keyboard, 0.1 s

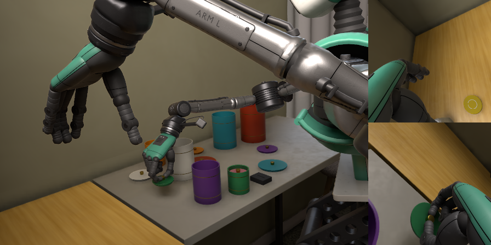R -100 415 917, -4 100 -3, -66 -5 -75, 1, tips 18 34 106, 19 57 108, 7 44 67, -9 40 59, -21 40 54. L -131 131 467, 1 100 0, 89 -1 -46, 96, tips 15 12 123, 21 -106 124, 4 -106 125, -13 -107 122, -28 -104 102. Base. Camera 477, -2 26 97, 100 8 0

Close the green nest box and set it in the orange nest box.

R> d14 r18 w6 x1 little 0 1 -1
